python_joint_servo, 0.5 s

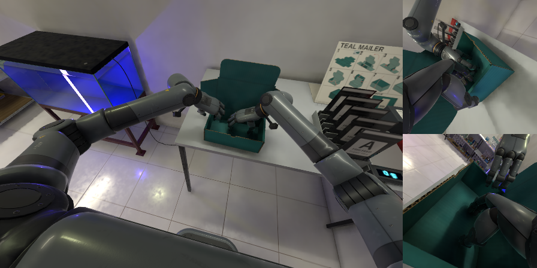R joints 45 30 -41 78 78 -69 -52, 614 -54 798, 5 0 -100, 5 100 1, 66, tips 17 6 123, 27 88 124, 6 88 124, -16 88 121. L joints 42 51 -47 105 73 -51 -51, 611 90 867, 45 0 -90, 3 100 1, 41, tips 17 -18 123, 26 -76 125, 6 -76 124, -15 -76 121. Torso joints 622. Base. Camera 119 17 1369, 60 14 -79, 23 -97 0
right.servo_j([0.788, 0.520, -0.715, 1.353, 1.358, -1.201, -0.912])
right.gripper.move(0.066)
right.move_thumb(0.017, 0.006, 0.123)
right.move_index(0.027, 0.088, 0.124)
right.move_middle(0.006, 0.088, 0.124)
right.move_ring(-0.016, 0.088, 0.121)
left.servo_j([0.726, 0.891, -0.822, 1.829, 1.269, -0.887, -0.893])
left.gripper.move(0.041)
left.move_thumb(0.017, -0.018, 0.123)
left.move_index(0.026, -0.076, 0.125)
left.move_middle(0.006, -0.076, 0.124)
left.move_ring(-0.015, -0.076, 0.121)
torso.move(0.622)
base.move(0.000, 0.000, 0.000)

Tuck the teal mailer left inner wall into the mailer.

right.servo_j([0.785, 0.508, -0.732, 1.331, 1.344, -1.188, -0.915])
right.move_thumb(0.019, 0.008, 0.124)
right.move_index(0.027, 0.093, 0.124)
right.move_middle(0.006, 0.087, 0.124)
right.move_ring(-0.017, 0.088, 0.121)
left.servo_j([0.846, 0.865, -0.770, 1.717, 1.487, -1.089, -0.791])
left.gripper.move(0.052)
left.move_thumb(0.017, -0.012, 0.123)
left.move_index(0.027, -0.081, 0.125)
left.move_middle(0.006, -0.081, 0.124)
left.move_ring(-0.015, -0.081, 0.121)
